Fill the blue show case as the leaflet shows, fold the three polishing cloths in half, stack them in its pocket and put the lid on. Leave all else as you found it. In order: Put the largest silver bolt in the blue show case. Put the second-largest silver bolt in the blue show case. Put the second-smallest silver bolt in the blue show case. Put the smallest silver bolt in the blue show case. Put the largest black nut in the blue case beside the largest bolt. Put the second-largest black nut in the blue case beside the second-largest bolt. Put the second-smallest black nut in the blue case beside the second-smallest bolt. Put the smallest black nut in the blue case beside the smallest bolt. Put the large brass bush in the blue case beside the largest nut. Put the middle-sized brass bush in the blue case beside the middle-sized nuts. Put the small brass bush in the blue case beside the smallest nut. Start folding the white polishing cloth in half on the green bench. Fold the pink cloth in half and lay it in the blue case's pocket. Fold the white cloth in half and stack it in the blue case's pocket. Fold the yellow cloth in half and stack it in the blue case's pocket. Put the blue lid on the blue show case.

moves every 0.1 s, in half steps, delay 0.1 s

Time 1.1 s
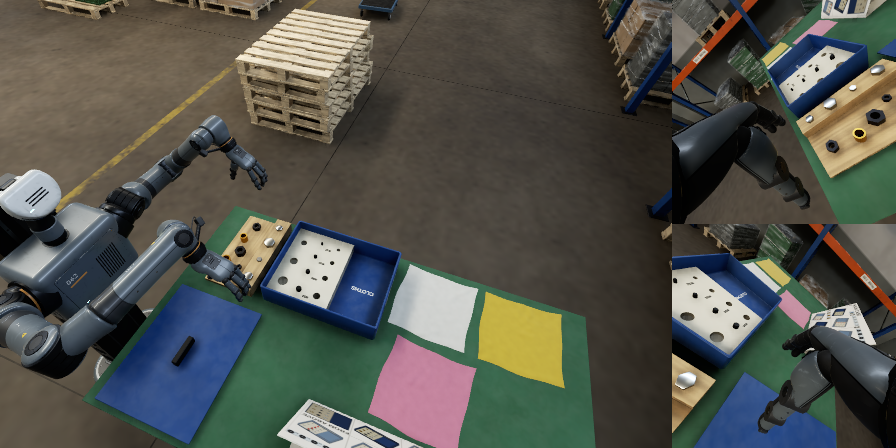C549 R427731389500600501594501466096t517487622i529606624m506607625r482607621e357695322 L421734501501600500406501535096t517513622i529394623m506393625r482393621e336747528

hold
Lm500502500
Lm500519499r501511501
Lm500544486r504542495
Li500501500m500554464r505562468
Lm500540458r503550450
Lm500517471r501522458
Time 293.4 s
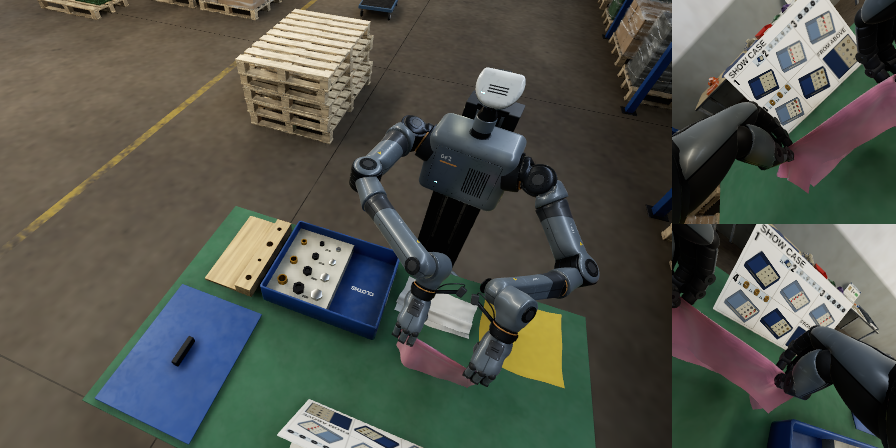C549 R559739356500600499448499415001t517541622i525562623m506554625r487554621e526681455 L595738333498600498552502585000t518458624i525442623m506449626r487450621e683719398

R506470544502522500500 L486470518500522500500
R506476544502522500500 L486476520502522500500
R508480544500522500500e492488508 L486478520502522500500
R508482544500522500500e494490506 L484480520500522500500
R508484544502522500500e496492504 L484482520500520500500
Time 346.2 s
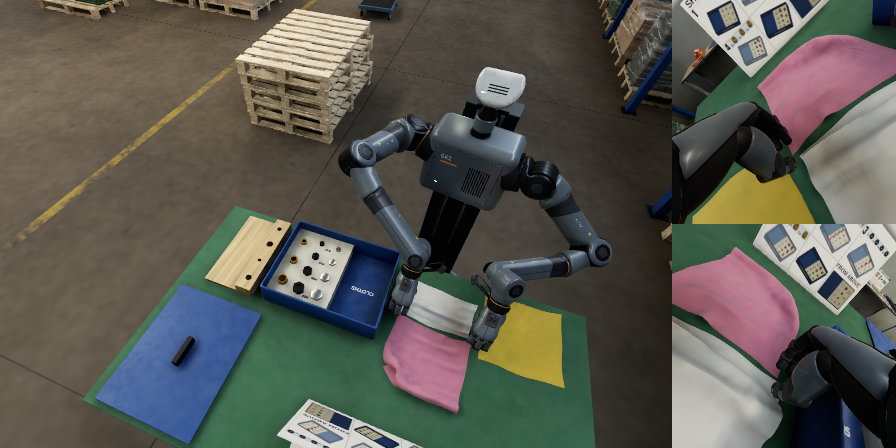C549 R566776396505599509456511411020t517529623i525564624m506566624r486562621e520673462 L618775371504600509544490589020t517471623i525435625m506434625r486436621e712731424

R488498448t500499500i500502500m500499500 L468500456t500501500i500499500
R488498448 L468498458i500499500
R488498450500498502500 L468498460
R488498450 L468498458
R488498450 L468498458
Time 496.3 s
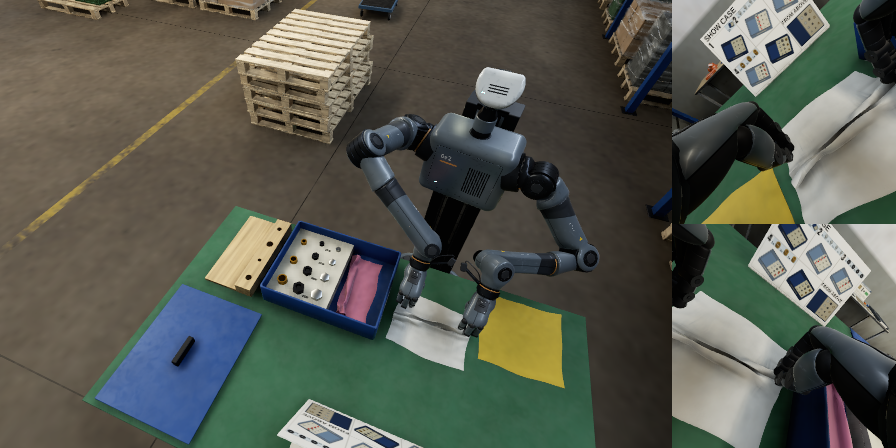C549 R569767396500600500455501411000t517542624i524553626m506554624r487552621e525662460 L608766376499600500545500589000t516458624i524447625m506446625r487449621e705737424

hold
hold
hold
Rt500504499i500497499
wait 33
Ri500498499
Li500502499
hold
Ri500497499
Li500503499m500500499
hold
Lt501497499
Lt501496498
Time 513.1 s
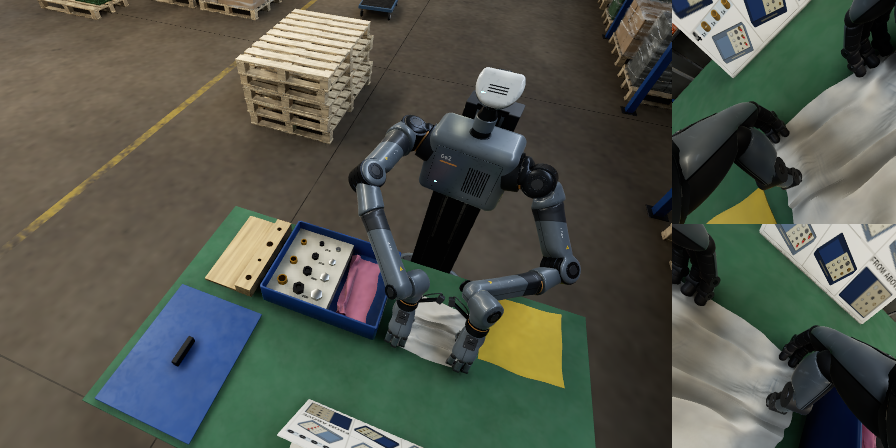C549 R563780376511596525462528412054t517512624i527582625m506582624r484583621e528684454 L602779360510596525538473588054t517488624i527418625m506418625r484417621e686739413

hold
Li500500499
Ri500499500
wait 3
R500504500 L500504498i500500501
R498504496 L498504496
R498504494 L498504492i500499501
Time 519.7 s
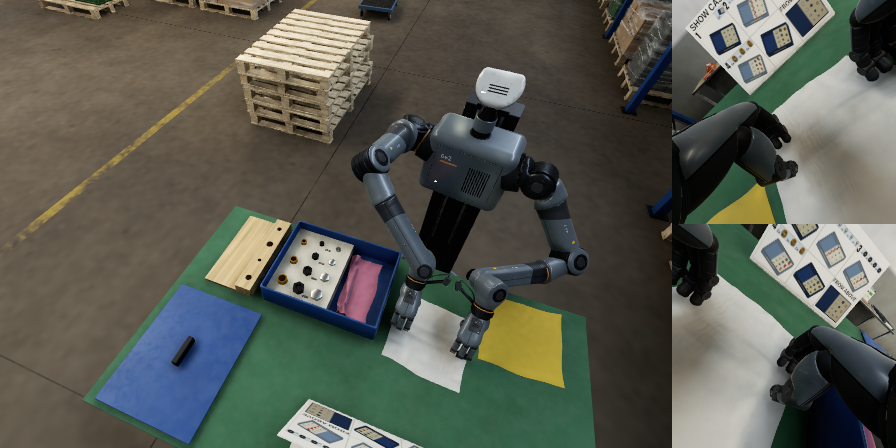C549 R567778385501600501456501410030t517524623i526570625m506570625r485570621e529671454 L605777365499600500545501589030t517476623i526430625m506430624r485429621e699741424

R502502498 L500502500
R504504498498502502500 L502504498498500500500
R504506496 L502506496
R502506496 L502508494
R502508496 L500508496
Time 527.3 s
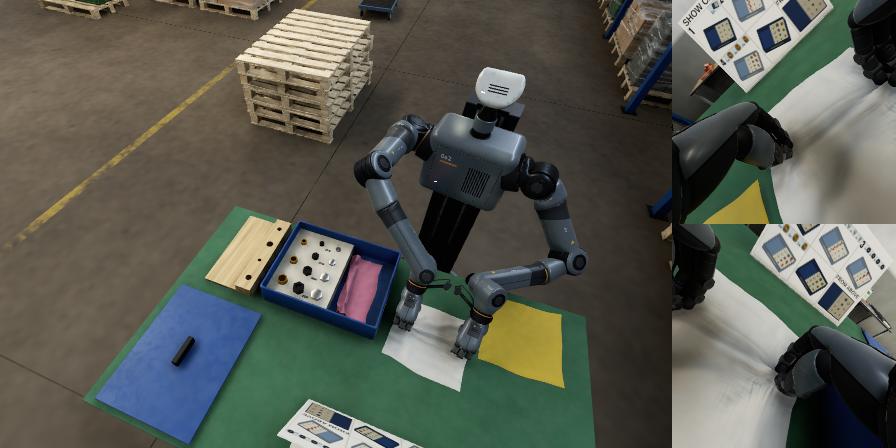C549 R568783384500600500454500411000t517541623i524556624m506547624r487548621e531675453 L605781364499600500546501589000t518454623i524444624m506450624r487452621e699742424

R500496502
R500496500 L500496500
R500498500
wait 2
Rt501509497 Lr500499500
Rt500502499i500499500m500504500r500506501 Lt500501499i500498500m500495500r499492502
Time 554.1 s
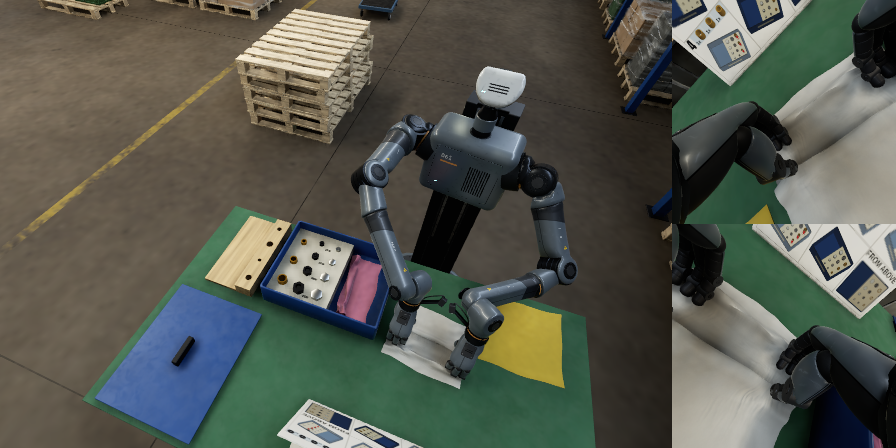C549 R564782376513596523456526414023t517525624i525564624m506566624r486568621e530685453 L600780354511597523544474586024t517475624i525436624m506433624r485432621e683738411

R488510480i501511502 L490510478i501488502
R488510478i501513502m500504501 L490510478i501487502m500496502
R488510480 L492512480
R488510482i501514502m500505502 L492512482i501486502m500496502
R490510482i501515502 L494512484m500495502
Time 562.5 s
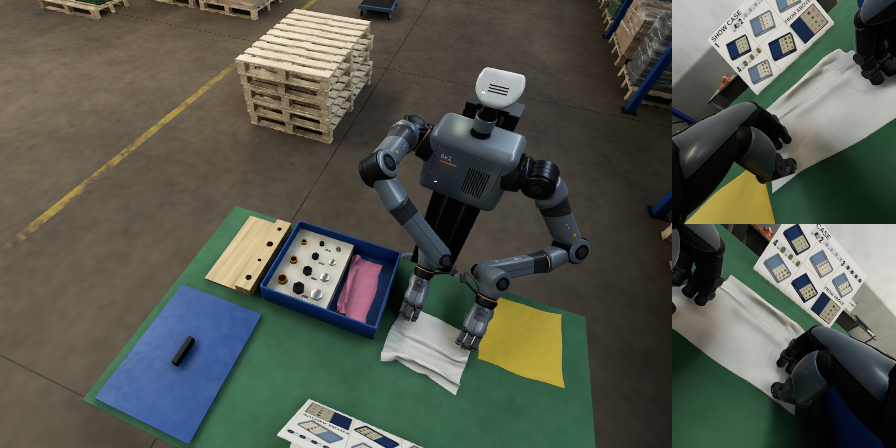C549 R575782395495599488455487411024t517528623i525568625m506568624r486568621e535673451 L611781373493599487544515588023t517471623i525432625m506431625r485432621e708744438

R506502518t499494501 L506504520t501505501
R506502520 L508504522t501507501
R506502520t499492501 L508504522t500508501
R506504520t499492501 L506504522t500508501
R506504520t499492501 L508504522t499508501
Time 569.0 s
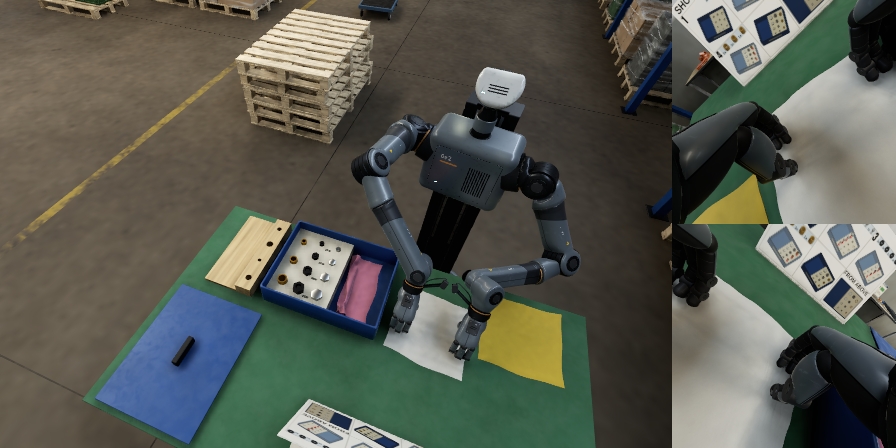C549 R566782385503600506458507410027t517525624i525568625m506568624r486568621e529674454 L605781367502600506542494591027t517475624i525432625m506432625r485432621e695745426

R500506502 L500508502502500500500
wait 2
R500508502 Lm500501500
Ri500499499
R500506502 Li500499501
hold
L500508502
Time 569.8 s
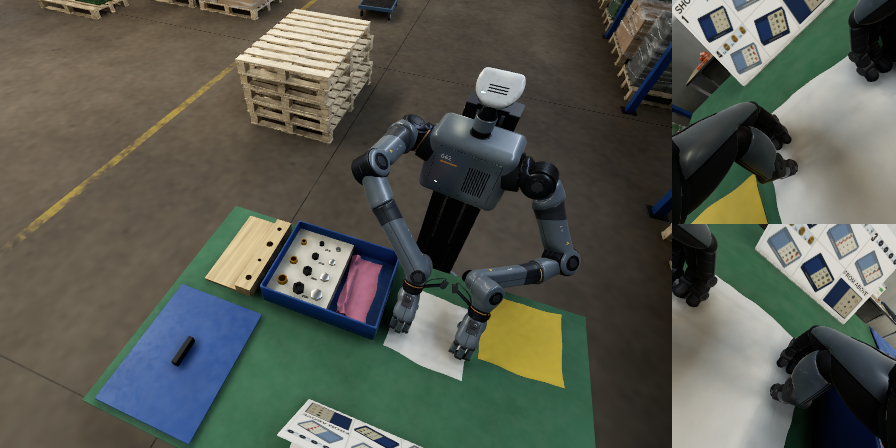C549 R566783385503600506458506410027t517525624i525568624m506568624r486568621e529674454 L605781367502600505542494591026t517475624i525433625m506432625r485432621e695745426

Ri500499500
Ri500499501
Li500498500
R500502502 L500506502
R500502502 L500504502
R502500502 L500502502
R502500506 L502500504
R504500510 L502500508
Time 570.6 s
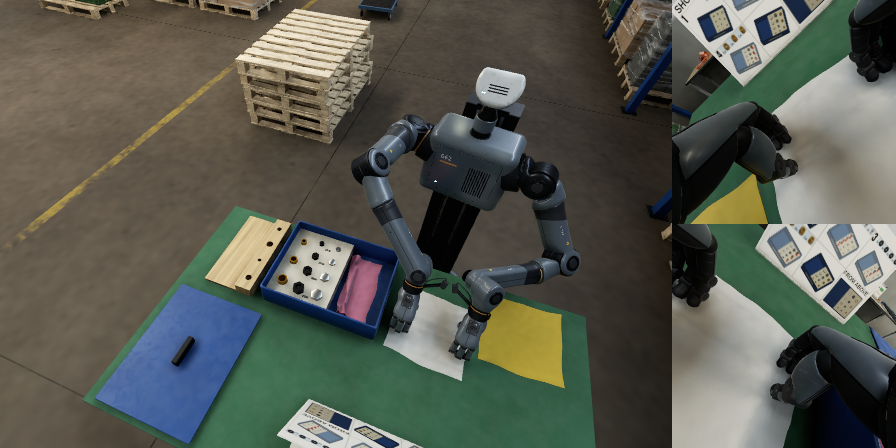C549 R567782385503600506458507410027t517525624i525568625m506568624r486568621e529674454 L605781367502600506542494591026t517475624i525432625m506432625r485432621e695745426

R504500512i500499499 L504502510
R504500508
R502502504 L502504504i500502500
R502504502 L502508502i500503499
R500506502i500501500 L502510502
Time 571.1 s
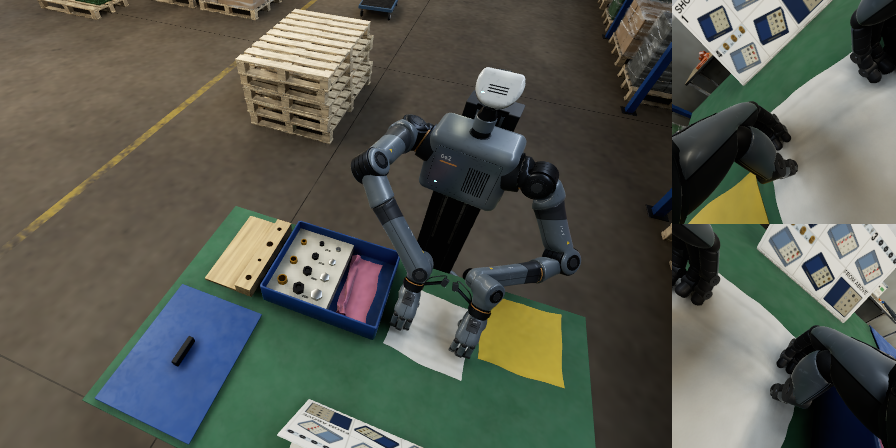C549 R567782387503600506458507410026t517525624i525567624m506568624r486568621e529673454 L606781368502600506542494591028t517475624i526429625m506432625r485432621e696745427

R500506502 Li500504499
Ri500501501
Li500505500
Li499506500
hold
Li499506499
Li499507499
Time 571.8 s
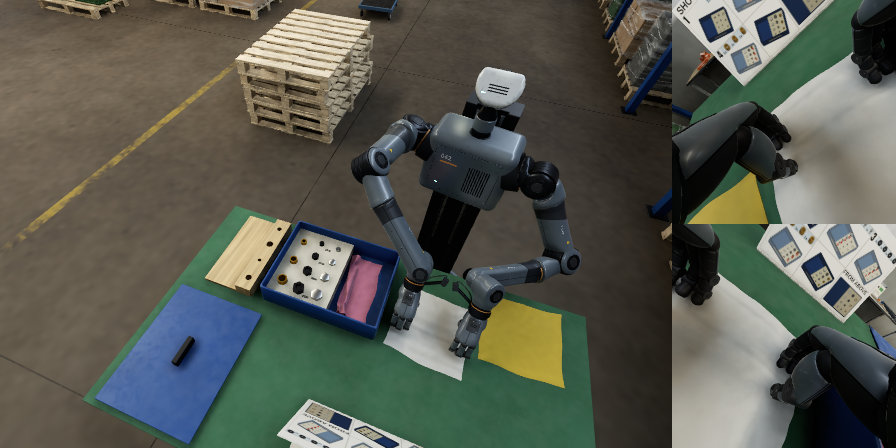C549 R567782387503600506458506410026t517525624i525567625m506568624r486568621e529673454 L605781368501600505542495591027t517474624i526430625m506432625r485432621e696745427

Ri500502500 Li499507498
hold
R502506504 L502508506i499507498
R504506506i500502501 L504508508m500499500
R504506508 L506508510i500500501
R506506510502498498500 L506508510i500496501m500502500
R506508512 L506508512i500496501m500504500
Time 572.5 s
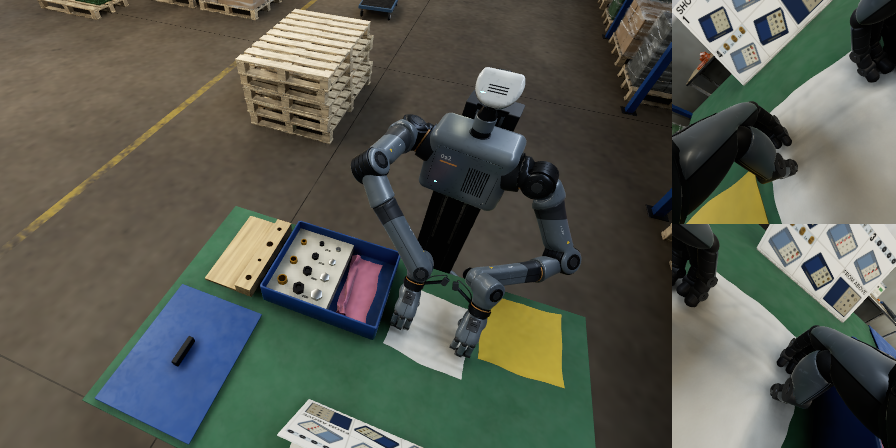C549 R568782388503600505458506410027t517525624i526570625m506568624r486568621e529673454 L606781369502600505542495591026t517474624i525437624m506429625r485432621e697745427

R508508514i500498500 L506508512m500505500
R510508514i500496499 L508508514i500498500
R510508516i499493499 L508508514m500506499
R510508516i499491499 L508508514m500506499
R508508516i499490498 L508508514m500507499
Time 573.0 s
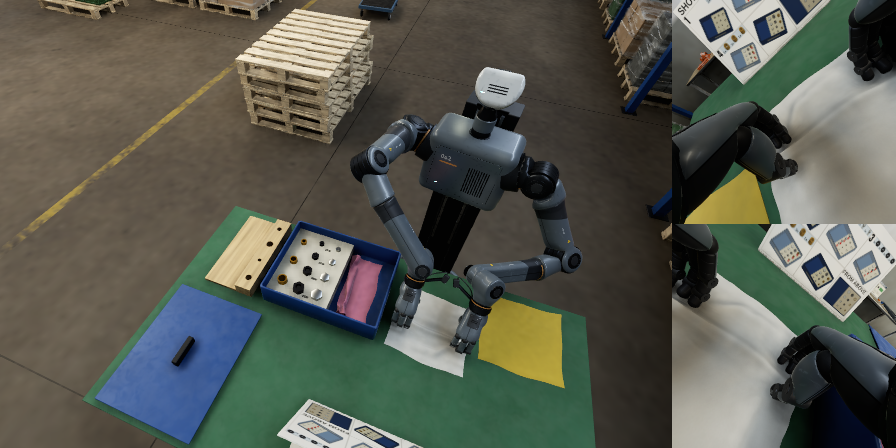C549 R569782390504600505458506409030t517525624i526574626m506568624r486568621e529672455 L607781372502600505542495591028t517474624i525432625m506429625r485432621e698745429

R508508516i499489498 L508508514i500502500m500504499
R506508516i499490498 L506508514m500499500
R506506514i499492499 L506508514i499507499m500497500
R506506514 L506510512i499508499
R506506512 L506510512i499509499
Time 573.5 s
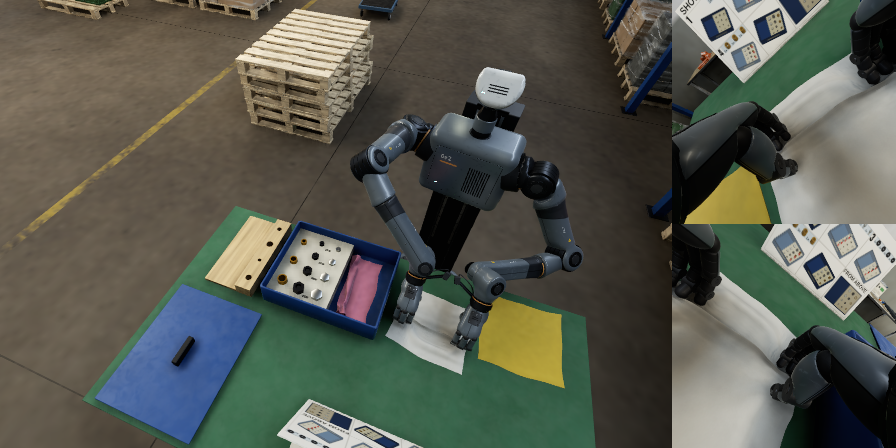C549 R570782393504600505459506409026t517525624i525567625m506568624r486568621e529672455 L608781374501600505542495591028t517474624i526427625m506433624r485432621e700745431

R504506510 L506508510i499509499m500499501
R504506508i500496499
L504508504i499507499
Ri500497499
Li500503499
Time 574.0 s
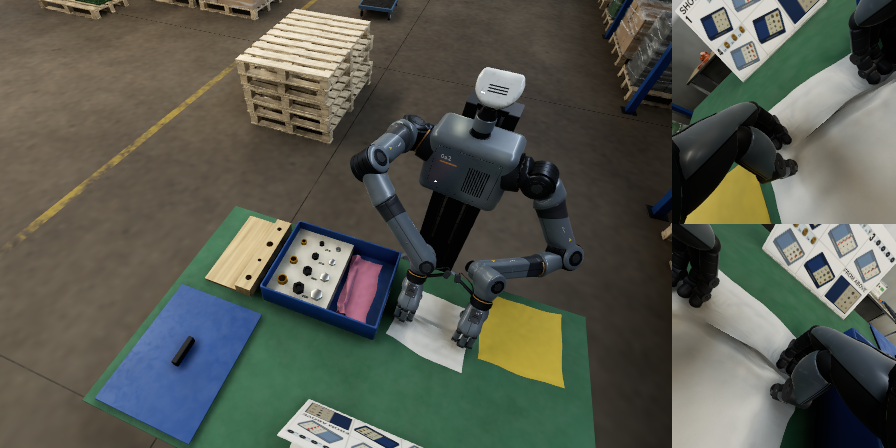C549 R571782395504600506458507409025t517525624i525566625m506568624r486568621e529671455 L609781376501600505542495591025t517474624i525434625m506431625r485432621e701745432

Ri500498499
Li500501499
Ri500501500 L502506500i500499499m500501500
Ri500504501 L500502498i500497500
L500498496i500496501m500502500
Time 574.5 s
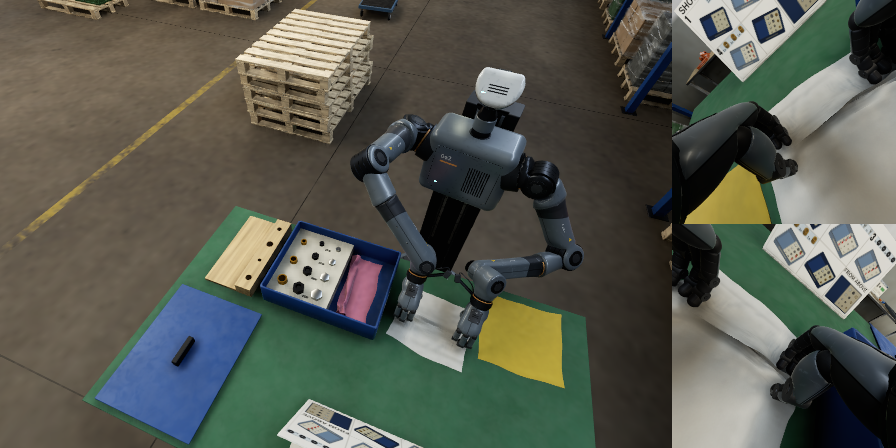C549 R571782395504600506459507409025t517525624i525565624m506569624r486568621e529671455 L609781376502600506542494591025t517474624i525436623m506431625r485432621e701745432

Rm500498501 L500494494i500497501
Ri500503501 L498494492i500498501
L496494490
Ri500502500 L494496490m500499500
Ri500502500m500498500 L494500490
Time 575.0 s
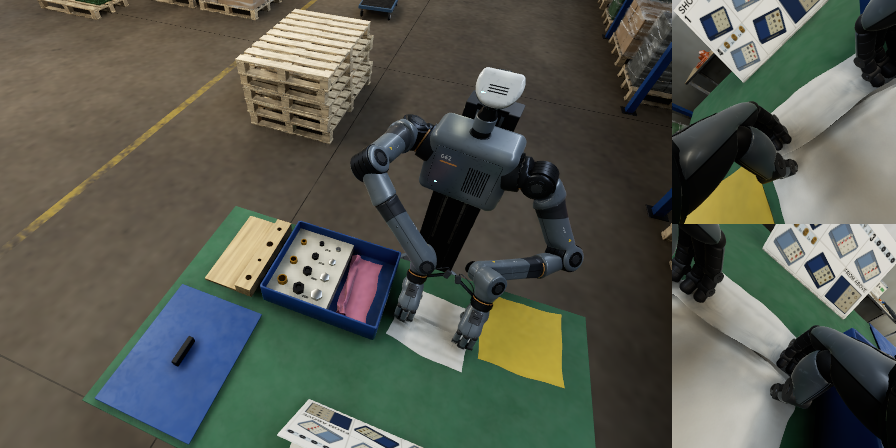C549 R571782395503600506459507409026t517525624i525567625m506569625r486568621e529671455 L608780374502600506542493591026t517474624i525432625m506433625r485432621e700745430

L496504492
L498506494
L500506498
L500506500
L500506500
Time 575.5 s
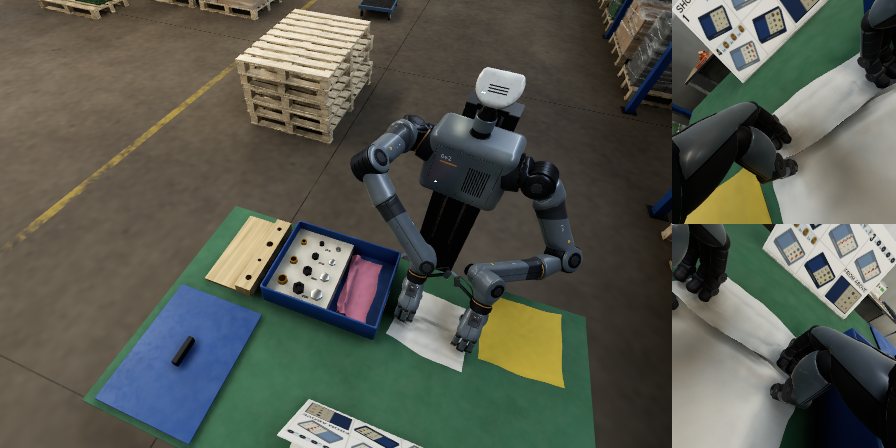C549 R571782395503600506459507409027t517525624i525568624m506568625r486568621e529671455 L608781373502600506542493591026t517474624i525432625m506432625r485432621e699745429

L500506500
Ri500501501 L500508500
Rm500498499 L500510502i500499500
hold
Ri500501500
Rm500501500
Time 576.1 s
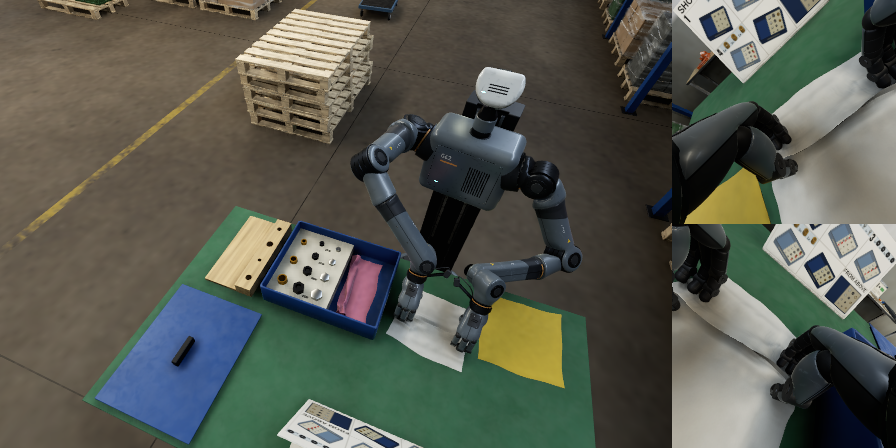C549 R571782395504600506459507409026t517525624i526569625m506567624r486568621e529671455 L608781372502600505542494591026t517474624i525433624m506432624r485432621e699746430

hold
Li500498501
L502508504
L504508508
Ri500499500 L504510508
L502510508
L504510510
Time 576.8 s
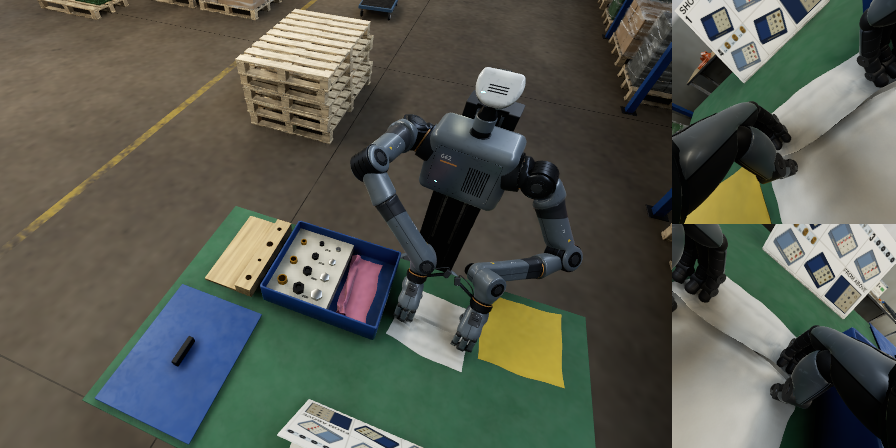C549 R571782395504600506458507409027t517525624i526569625m506568624r486568621e529671455 L608781373501600505542495591028t517474624i526430625m506432624r485432621e699746430

R500506502 L504510510i500502500
L504510510i500504499
L502512510i499506499
Ri500499500 L502512510i499508499
Li499509498
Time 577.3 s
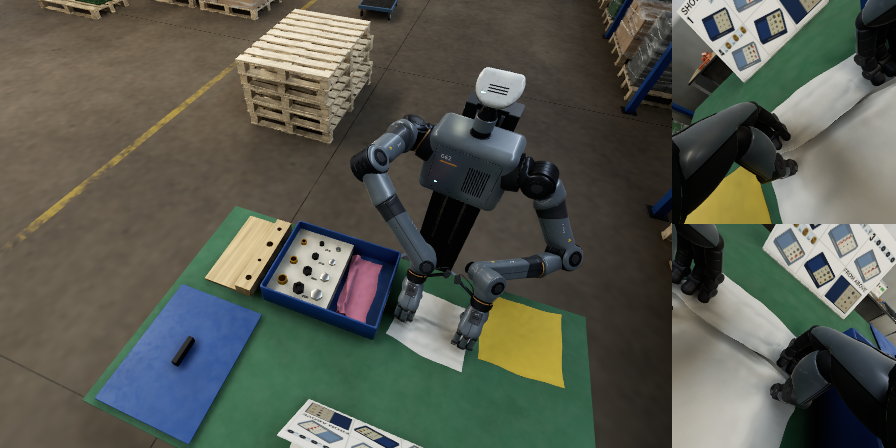C549 R571782395504600506459507409026t517525624i525569625m506568624r486568621e529671455 L609781374501600505541495591029t517474624i526426626m506432624r485432621e700746431

Li499511498
Li499511498
Li499510498
Li499509498
hold
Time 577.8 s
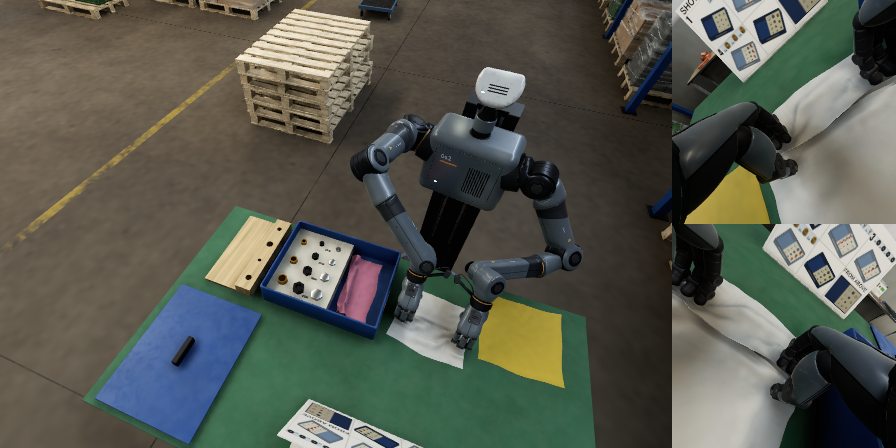C549 R571782395504600506459507409026t517525624i525569625m506568624r486568621e529671455 L609781375501600505542495591026t517474624i525433624m506432624r485432621e700746432

Ri500498500 Li500501500
Li500495502
R500506502500500500500 L502508502500500500500i500494502m500502501
R500508502498500502500
R500508502498500502500 L502508502498500500500i500495501
R500506504498500502500 L502510502498500502500
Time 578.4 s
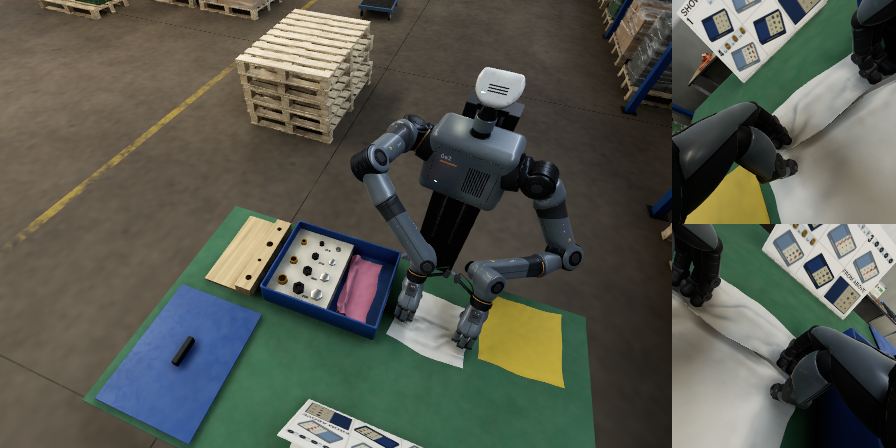C549 R571782395503600504458505409026t517525624i525568625m506568624r486568621e529671455 L609781375501600504542496591026t517474624i525435625m506431625r485432621e701746432

R500508504498500502500 L502510502498500502500i500496500m500502500
R500508502498500502500i500499499 Lm500503500
R500508502498500502500 L502510500498498500500i500496500
R500506502498500502500
R500506502 L502510502500500500500
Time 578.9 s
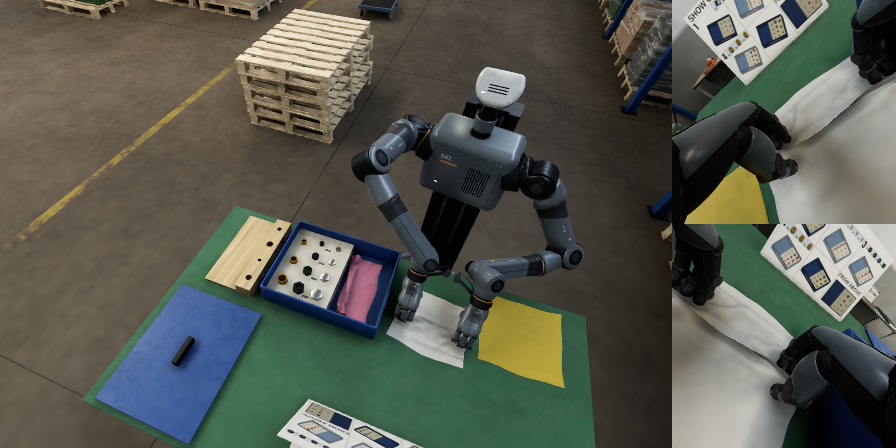C549 R571783395501600501458501409026t517526624i525568624m506568624r486568621e529672454 L609781375499600500542500591027t517475624i525432624m506432625r485432621e702746434

Li500501500
Ri500501500 Lt500500499i500502500
hold
Ri500501501 Lt501500499m500502499
Rt500498501 L502508502i500501500
hold
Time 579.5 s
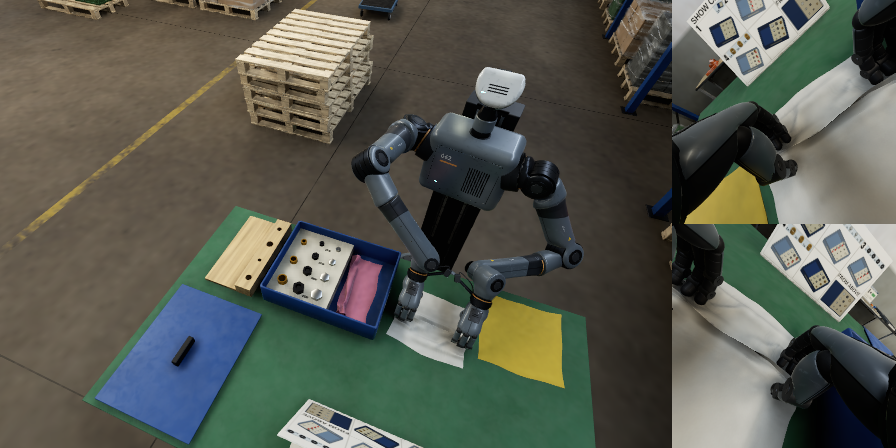C549 R571783395501600501458501409025t517527623i525568624m506568624r486568621e529672454 L609781375499600499542501591027t517475623i526431625m506433624r485432621e702746434

Lt500499500r500505500
R500506500 Lt500495499i500504499m500501500
Rt500497500 Lt500491499i500506499m500502500
Lr500502500
Ri500501500 Lr500502500
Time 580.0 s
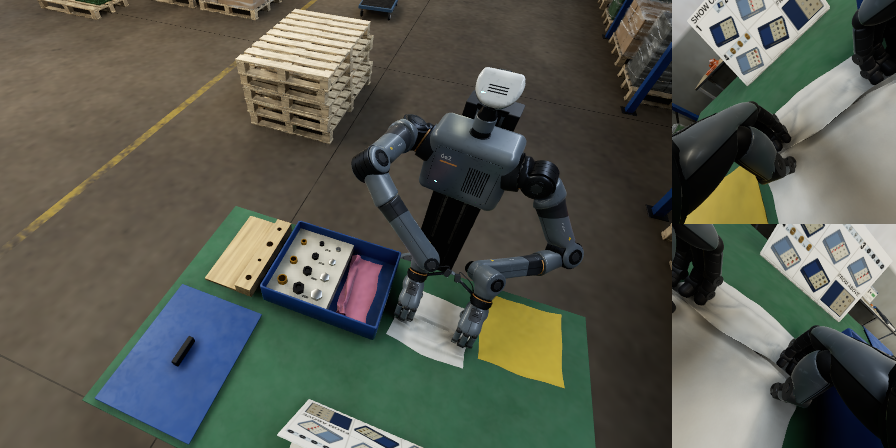C549 R571783395501600501458501409025t517526624i525567625m506568624r486568621e529672454 L609781375499600499542501591019t517468622i526431624m506435624r486436621e702746434

R500504500 Lt500500501m500501500r500503500
Lt500502501
Ri500502500 Lt500503501m500501500r500502500
Li500504500r500502500
Lt500503500
hold
Rt499497500 L502508502t500502500
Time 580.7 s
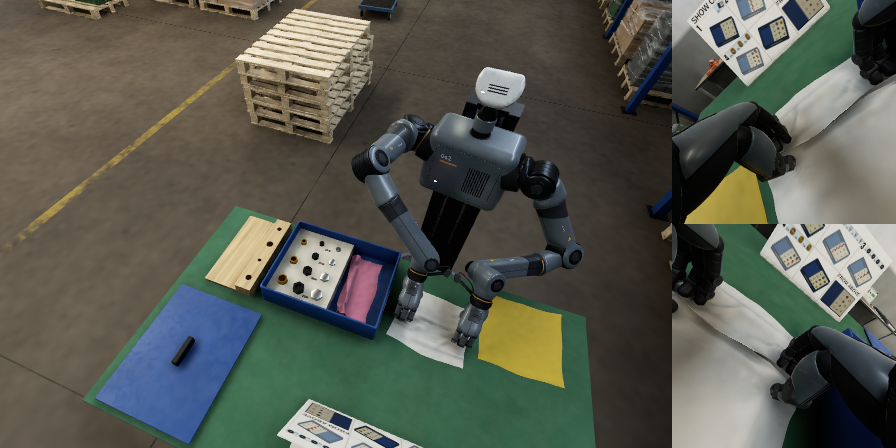C549 R571783395501600500458501409026t517526623i525568624m506568624r486568621e530672454 L609781375499600499542501591018t517468623i525432625m506436624r486441621e702746434

R500506500498500500500 L502506500500500500500
L500506500498500500500t500501501
R500504502t500499500r500498500
Rt501504500i500498500m500499500r500495499 L502506500
Rt501508499i500496499m500498500
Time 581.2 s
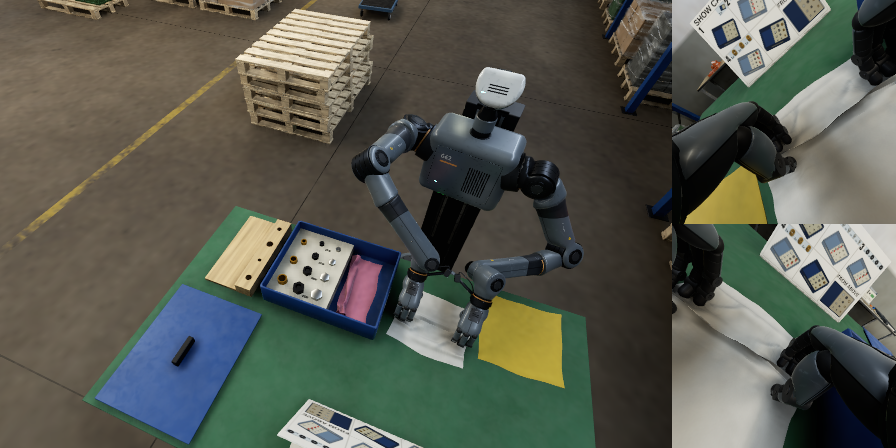C549 R571783395501600500458500409027t516525623i526569624m506568624r486568621e529672454 L608781375498600498542503591018t517470623i525434625m506437624r486441621e702746434

R500506500t501509499i500495499r500497500 Lr500501500
Ri500496499m500498499r500498500
Rt501504499m500499500r500498500
Rt500502499i500500501m500499500r500498500 Lm500501500
Rt500501500i500501501r500498500
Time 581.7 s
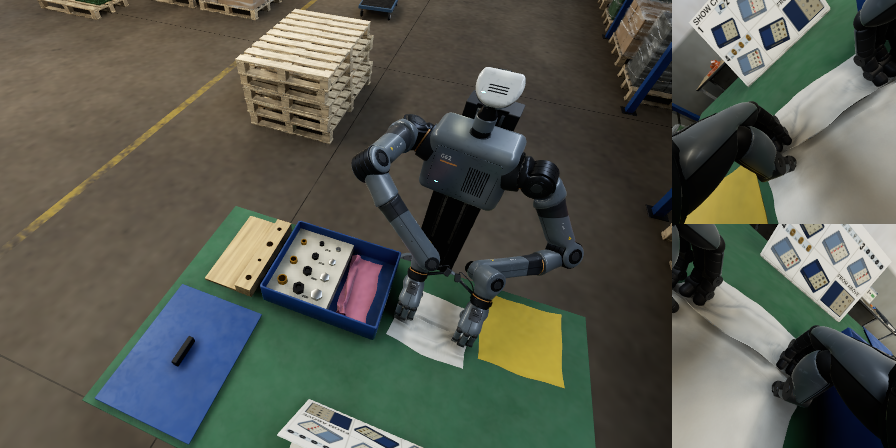C549 R571783396501600500458500409019t517529623i525564624m506565624r486562621e529672454 L609781375498600498542502591017t517469623i525435625m506437624r486442621e702746434

Rt501500500
Li500501500
Rt500502500r500499500 Lt499500500i500502500
Rt501506499i500498500m500499500 Lt500496499i500504499m500502500
Rt501509498i500497499m500498499 Lt500492498i500506499m500503500
R498504498m500498500r500499500 L500506498t500492498r500501500
Rt500506499i500497499m500498500 Lt500492498i500503499m500502499
R500504500r500499500 Lt501493498i500503499m500502499r500502500
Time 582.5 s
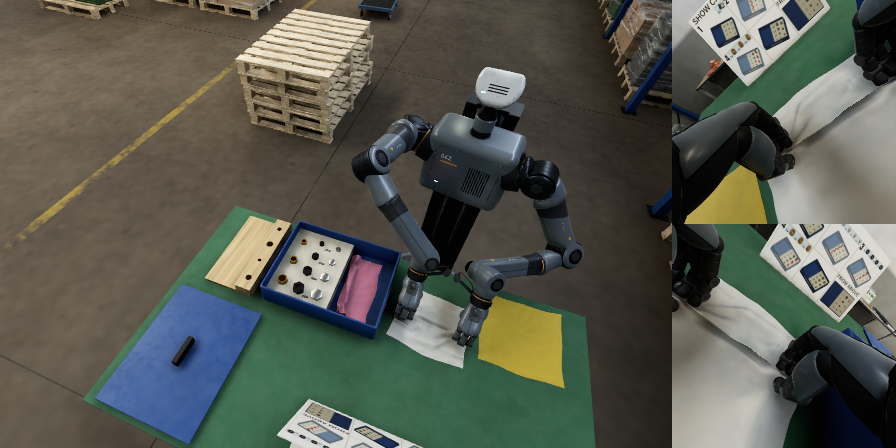C549 R571783395501600499458500409010t518536621i525562623m506563624r486560621e529672454 L609781375498600498542502591008t517464622i525441624m506440624r486442621e702746434

R500504500m500499500r500499500
Rt500502500i500498500m500498500r500498500 L502504500
R500504502 Lt500499500
Ri500498500r500498500 L502506500
R500506502t500502500i500497500m500498500r500498500 Lt500499500m500501500r500501500
Rr500498500
Rm500498500r500498500 Li500502500
Rt500503499i500496499m500497500r500498500 Lt500498500
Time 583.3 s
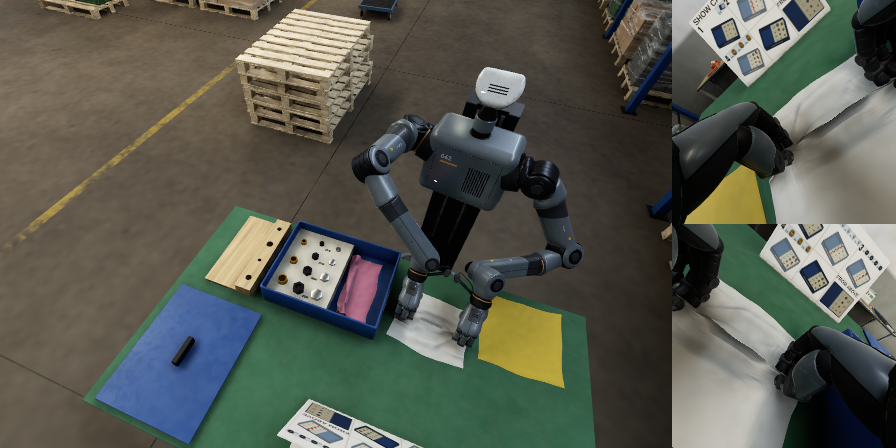C549 R571783395501600499458499409004t517540622i525559624m506560624r487557621e530672454 L608782375498600498542503591002t518460621i525442623m506442623r487445621e702746434

R500504504r500498500 L502508500m500501500
Rr500498500 Lr500501500
R500506502 L502506500t500497499i500502499m500502500
Rt500503499 Lr500501500
hold
Li500503500
R500504502
hold
Lr500501500
Li500503499m500502500
hold
Lt500496499
hold
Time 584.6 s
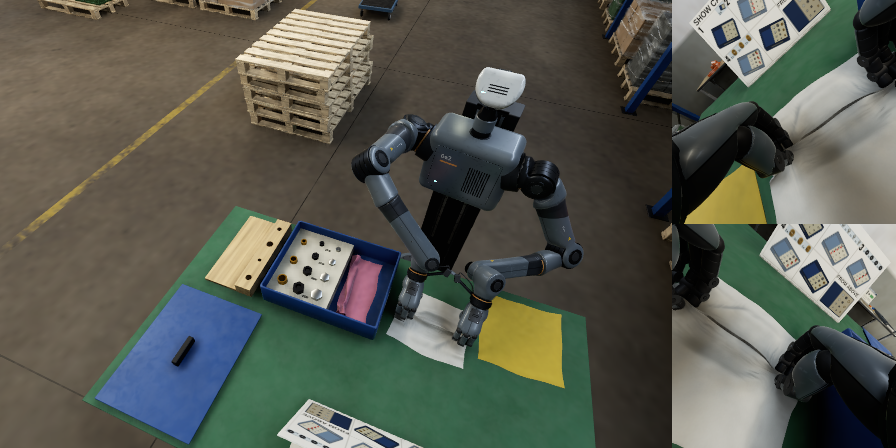C549 R571783395501600499458500409002t517540621i524557624m506559624r487555621e529672454 L608781375498600498542503591000t517460622i524443624m506444624r487447621e702746434

hold
L502506502
R500502502
L502504502
hold
R500500500 L502502500
hold
R500498500m500498499 L502500500r500501500
Lt500497499
R502496500 L502498500
R502494500 L500496500
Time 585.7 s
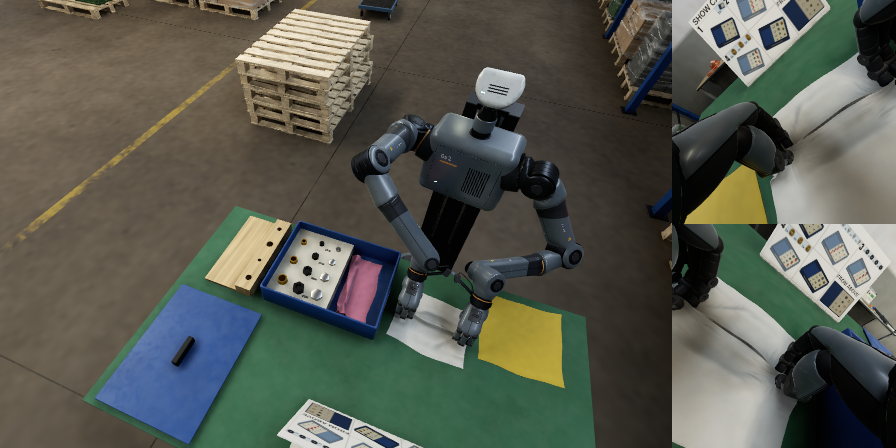C549 R571783395501600500458500409000t517541621i524557623m506558624r487555621e529671454 L609781375499600498542502591000t517460622i524443624m506444624r487448621e702746434

R500494500 L500494500
R498494500 L500492500
R500492500 L500490500
R500492500 L498490500
R500490500 L500492500
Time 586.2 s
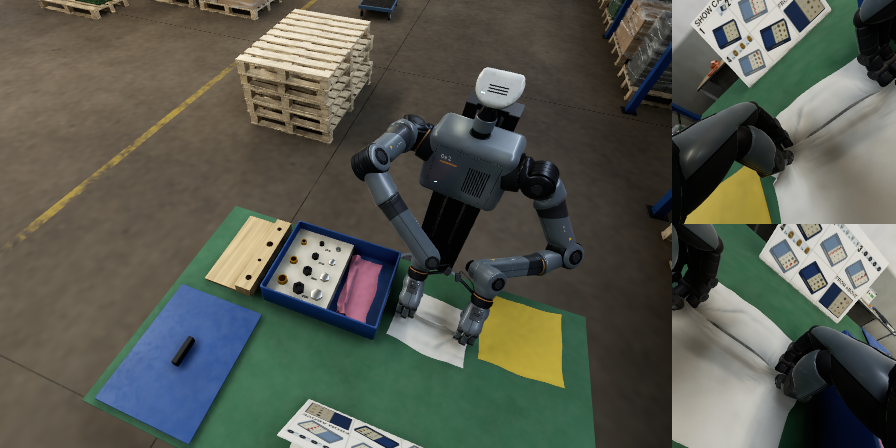C549 R571781395501600500458500409000t517541621i524557623m506558624r487555621e529670455 L609779375499600498542502591000t517460622i524443624m506444624r487448621e702746434

R500490500 L500492500
R500492500 L500492500
R500494502 L500492500
R500494502 L500494500
R500496500 L500496500
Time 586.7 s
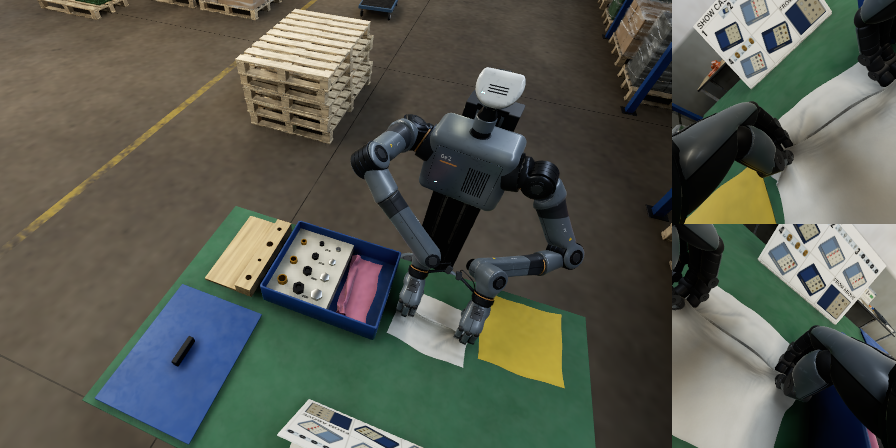C549 R571778395501600500458500409000t517541621i524557623m506558624r487555621e529669455 L609777375499600498542502591000t517460622i524443624m506444624r487448621e702746433

R500498500
hold
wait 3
R500496500 L500496502
R500492500 L500492502
R500490500 L500488500
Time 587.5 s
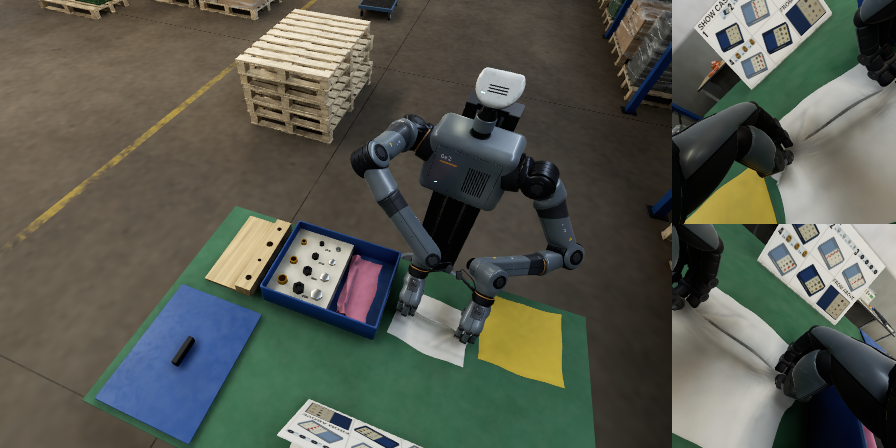C549 R571777395501600500458500409000t517541621i524557623m506558624r487555621e529668456 L609776375499600498542502591000t517460622i524443624m506444624r487448621e702745433

R500488500500502500500 L500486500
R500486500 L500486500500502500500
R500484500 L500484500
R500482500 L500482500
R500480500 L500480500
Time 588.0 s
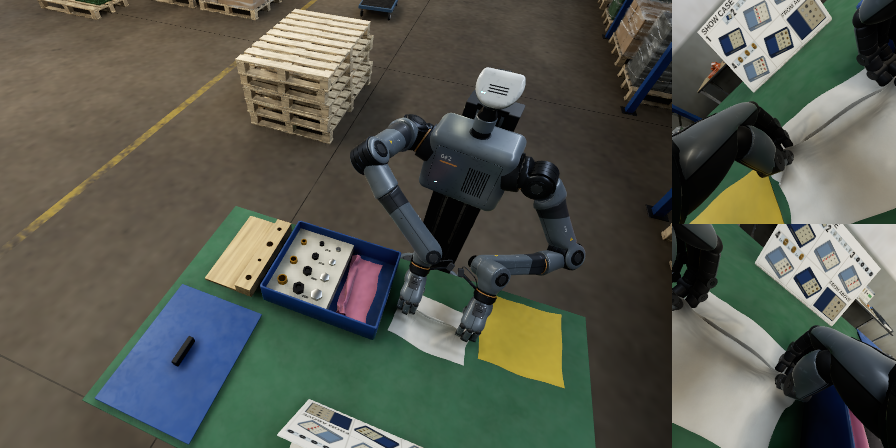C549 R571774395501600500457500410000t517541621i524557623m506558624r487555621e528666457 L609772375498600498543502590000t517460622i524443624m506444624r487448621e702745432

R500478500 L500478500
R500476500500502500500 L500476500502502500500
R500476502 L500476500
R500476502 L500476500
R500476500 L500476500
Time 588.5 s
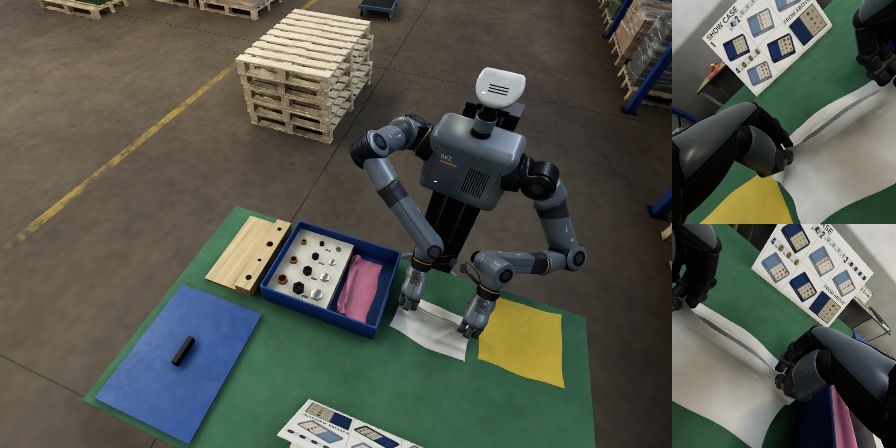C549 R571767395501600499457500410000t517541621i524557623m506558624r487555621e527662459 L609766375498600499543502590000t517460622i524443624m506444624r487448621e701744430

R500478500 L500476500
R500478500502502500500 L500476500
R500476500 L500476500
R500476500 L500476500500502498500
R500476500 L500476500
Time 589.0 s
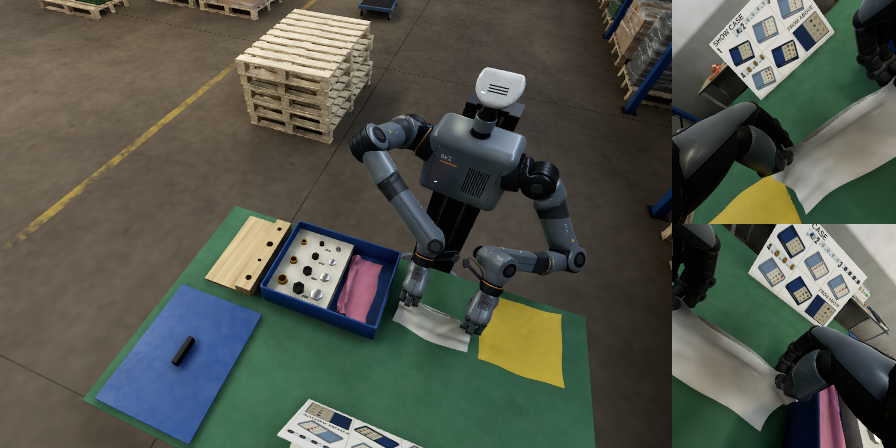C549 R571761395501600500456501410000t517541621i524557623m506558624r487555621e527658461 L609760375499600499544501590000t517460622i524443624m506444624r487448621e700743428

R500476500 L500476500
R500476500 L500476500
R500478500500502500500 L500476500e500490486
R500478500 L500476500500502500500
R500476500 L500476500
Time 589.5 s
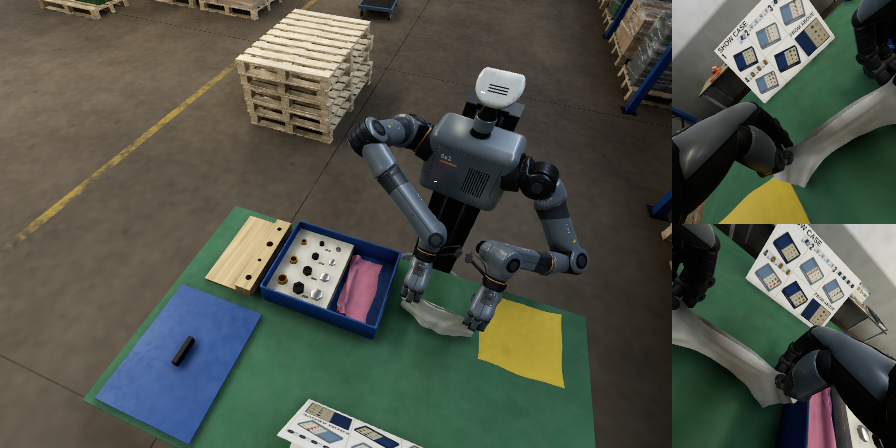C549 R571755395501600500455501411000t517541621i524557623m506558624r487555621e526654463 L609753375499600499544501590000t517460622i524443624m506444624r487448621e699742425

R500476500 L500478500
R500480502 L500478500
R500482502 L500480500
R500482500500502500500 L500484500502500500500
R500484500 L500486500502502500500
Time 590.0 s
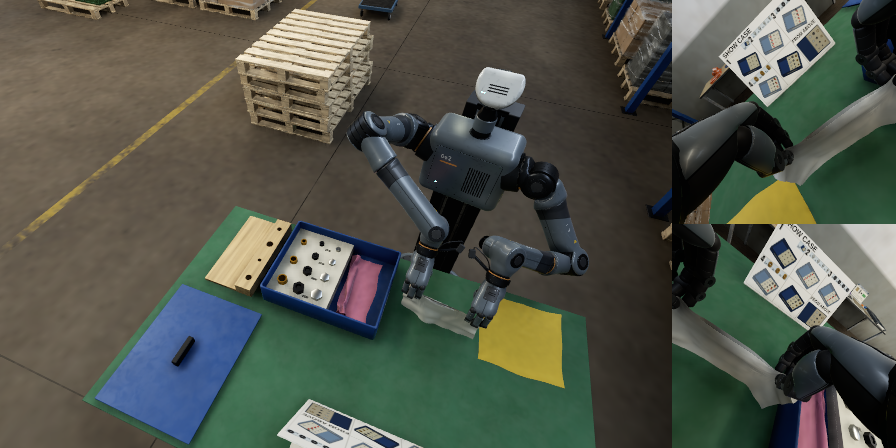C549 R571749395501600500455500411000t517541621i524557623m506558624r487555621e525651466 L609747375499600499545501589000t517460622i524443624m506444624r487448621e698740422

R500488500 L500486500
R500490500 L500488502
R500494500 L500492502
L500498500
hold
